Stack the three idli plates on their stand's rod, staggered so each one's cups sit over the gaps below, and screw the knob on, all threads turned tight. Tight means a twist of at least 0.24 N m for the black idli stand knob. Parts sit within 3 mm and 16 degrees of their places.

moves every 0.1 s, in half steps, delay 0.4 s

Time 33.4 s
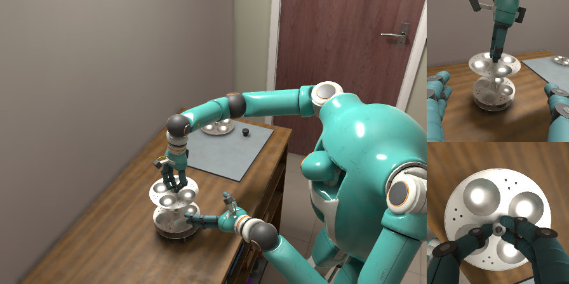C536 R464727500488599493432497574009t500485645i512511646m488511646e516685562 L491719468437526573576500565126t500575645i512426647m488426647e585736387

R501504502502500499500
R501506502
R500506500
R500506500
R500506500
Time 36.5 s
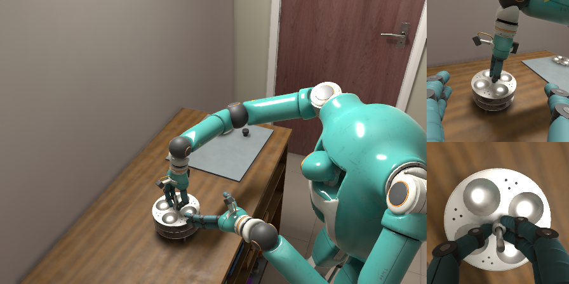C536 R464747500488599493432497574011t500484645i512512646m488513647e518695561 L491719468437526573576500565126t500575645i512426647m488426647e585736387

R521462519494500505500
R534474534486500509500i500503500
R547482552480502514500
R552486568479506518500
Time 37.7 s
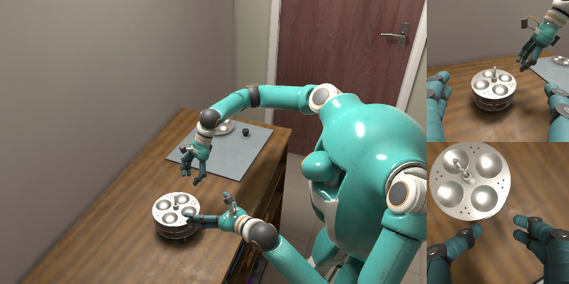C536 R476738528468593481447499585043t500470645i512529647m488529647e538694599 L491719468437526573576500565126t500575645i512426647m488426647e585736387

R507514607500536503500
R509514607498536501500
R514512606498536501500
R517512606500536500500e546464524
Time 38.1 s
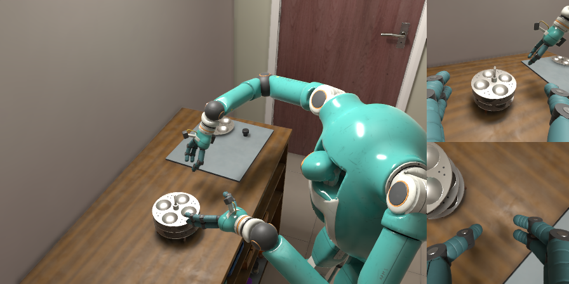C536 R476741552462592489472499596043t500470645i512529647m488529647e551689611 L491719468437526573576500565126t500575645i512426647m488426647e585736387

R517512606499534498500
R519514607499534498500
R521512605500534497500
R524512603499534496500
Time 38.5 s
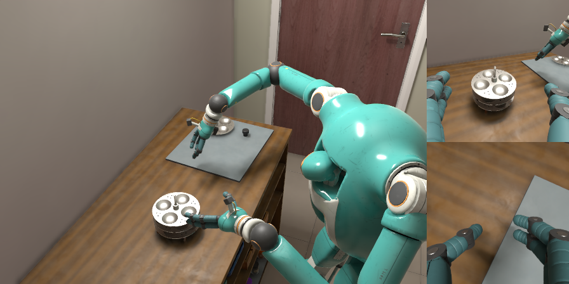C536 R479744576459591499499500600043t500470645i512529647m488529647e563681619 L491719468437526573576500565126t500575645i512426647m488426647e585736387

R524512600498534494500
R524512600498536494500
R524512597496534493500
R526512596492534491500
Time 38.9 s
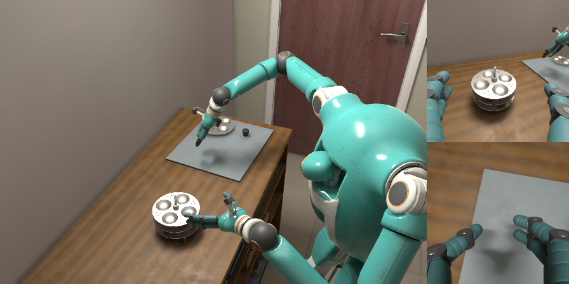C536 R483747600461592509525501597043t500470645i512529647m488529647e571672622 L491719468437526573576500565126t500575645i512426647m488426647e585736387

R529512593491534489500
R529512590491534489500
R529514588490532488500
R530514585490532488500
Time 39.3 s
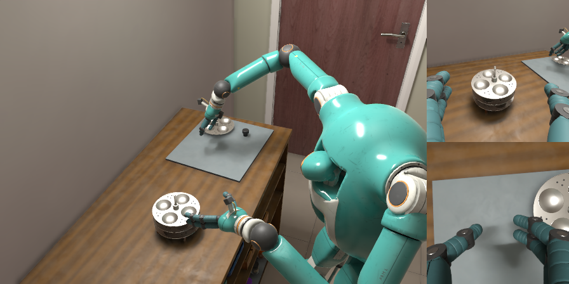C536 R488749622469594516550501587043t500470645i512529647m488529647e574665623 L491719468437526573576500565126t500575645i512426647m488426647e585736387

R525510573493528488500
R522508563494524490500
R516506544495516494500
R510504528496510495500
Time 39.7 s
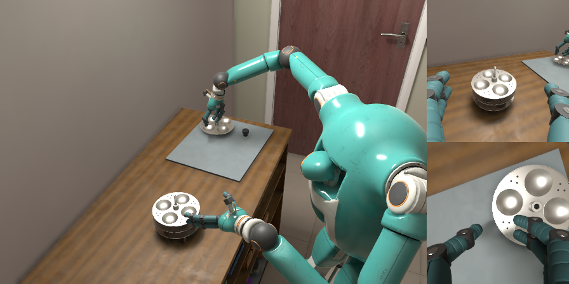C536 R495752642481597515570502571043t500470645i512529647m488529647e575669623 L491719468437526573576500565126t500575645i512426647m488426647e585736387

R505502512500506497500
hold
R500500500
hold
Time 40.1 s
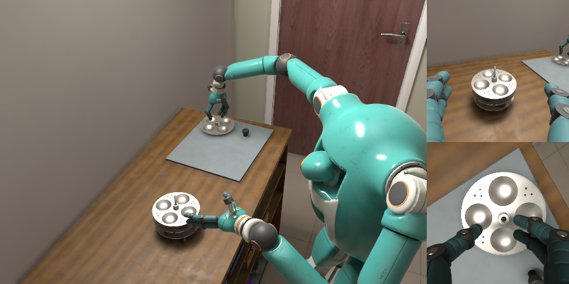C536 R500754655491599512582501557043t500470645i512529647m488529647e572676623 L491719468437526573576500565126t500575645i512426647m488426647e585736387

R498502501t500504500i500496500m500496500
R497512500t500505500i500495500m500495500
R499522498t500505500i500495500m500495500
R499526498t500505500i500495500m500495500
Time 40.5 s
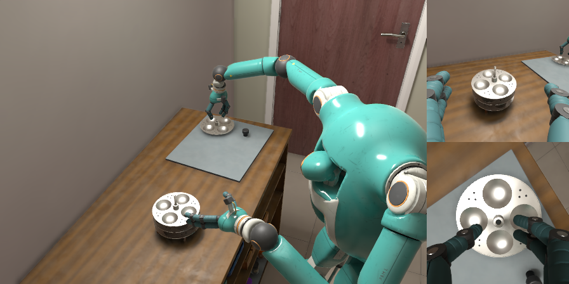C536 R501754657492599512583500555043t500470645i512529647m488529647e572677623 L491719468437526573576500565126t500575645i512426647m488426647e585736387

R500524500t500505500i500495500m500495500
R499522498t500505500i500495500m500495500
R499520498t500505500i500495500m500495500
R500514500t500505500i500495500m500495500
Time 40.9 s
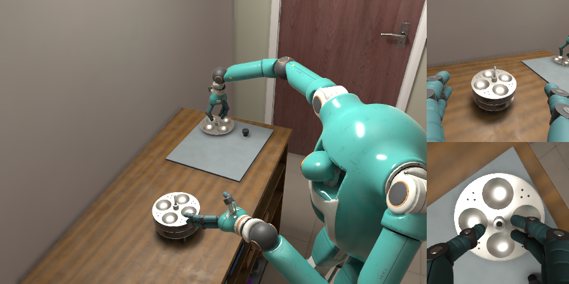C536 R500758657492599512583500555033t500474645i512525647m488525647e571679622 L491719468437526573576500565126t500575645i512426647m488426647e585736387

R501508502t500505500i500495500m500495500
Rt500505500i500495500m500495500
R500502500t500505500i500495500m500495500
Rt500502500i500495500m500495500
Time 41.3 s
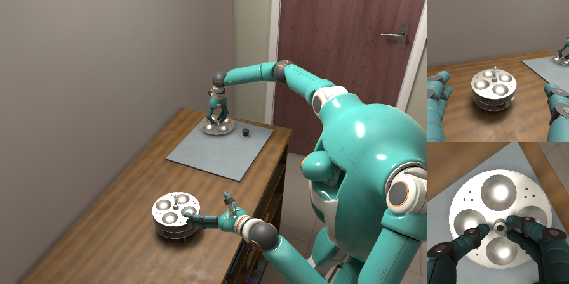C536 R500762657492599512583500555022t500480645i512519647m488519647e570682622 L491719468437526573576500565126t500575645i512426647m488426647e585736387

Ri500499500m500499500
Rt500506497i500496498m500496498
Rt500511495i500493497m500493497
Rt500514494i500491496m500490496
hold
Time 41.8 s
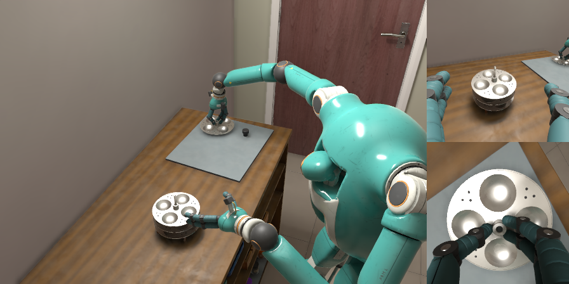C536 R500763657492599512583500555013t500484646i512514647m488514647e570683622 L491719468437526573576500565126t500575645i512426647m488426647e585736387

Rm500490496
hold
R500494500
R500488500
R500478500
R500470500
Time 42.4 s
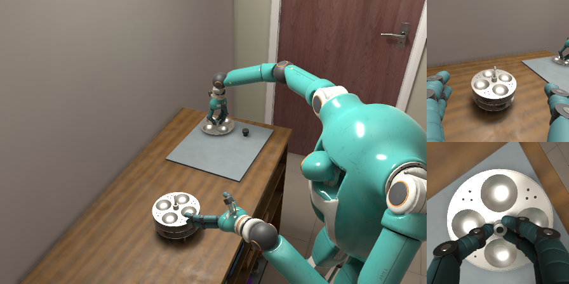C536 R500763657492599512583500555010t500486645i512513646m488514647e570683622 L491719468437526573576500565126t500575645i512426647m488426647e585736387

R500462500
R500462500
R501464502
R500474500
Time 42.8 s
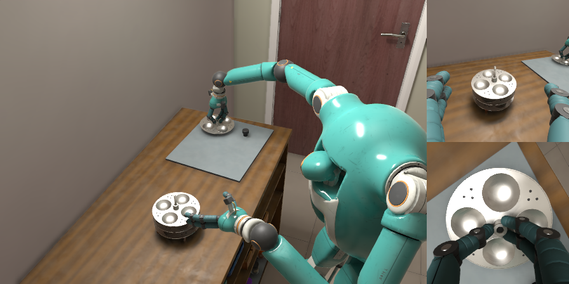C536 R500761657492599512583500555010t500487645i512512646m488514646e570681622 L491719468437526573576500565126t500575645i512426647m488426647e585736387

R500484500
hold
hold
hold
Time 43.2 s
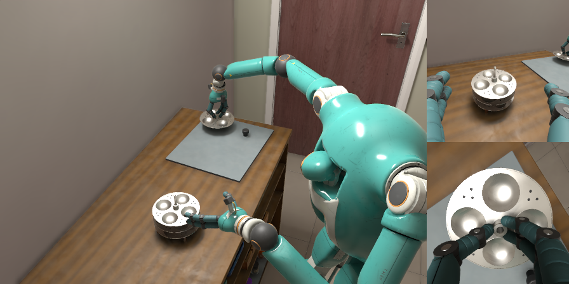C536 R500753657492599512583500555010t500487645i512512646m488514647e571676623 L491719468437526573576500565126t500575645i512426647m488426647e585736387

R490494479500494500500
R478488456500486500500
R467482436500480500500
R463480422499476498500
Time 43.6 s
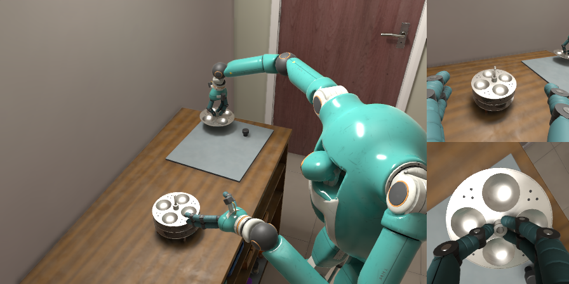C536 R500751657492599512583500555010t500487645i512512646m488514647e572674623 L491719468437526573576500565126t500575645i512426647m488426647e585736387

R461480413499472498500
R459480409502472499500m500489496
R457478406500472500500
R458476404499472498500
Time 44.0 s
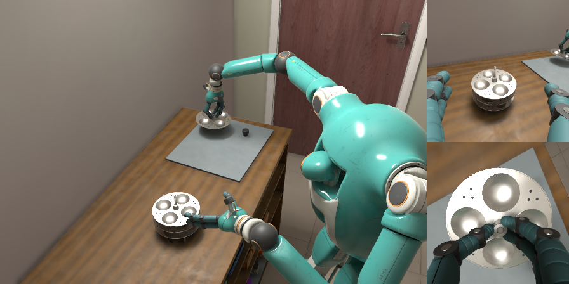C536 R495748646491599511576500565010t500487645i512512646m488514647e571673622 L491719468437526573576500565126t500575645i512426647m488426647e585736387

R461478404499472498500
R463478403500472500500
R466478403500472500500
R467478402499474498500
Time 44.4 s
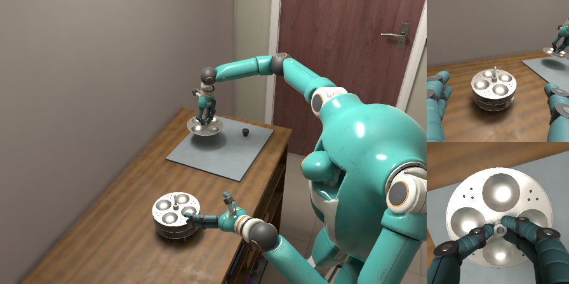C536 R486743626490599509561499579010t500487645i512512646m488514647e566674621 L491719468437526573576500565126t500575645i512426647m488426647e585736387

R469480401499474498500
R471480401500474500500
R473480403502474499500
R474478401500474497500
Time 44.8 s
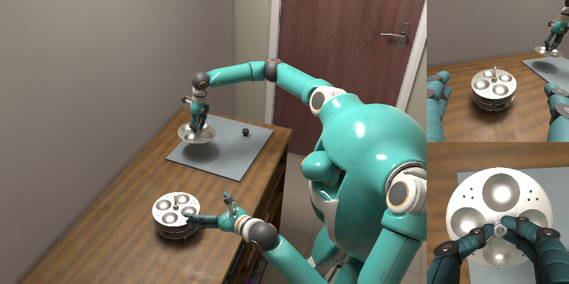C536 R478739605489599507542499591010t500487645i512512646m488514647e558678617 L491719468437526573576500565126t500575645i512426647m488426647e585736387

R477478399499474498500e447522456
R479480397500474500500
R482480398500474500500
R485476398500474500500
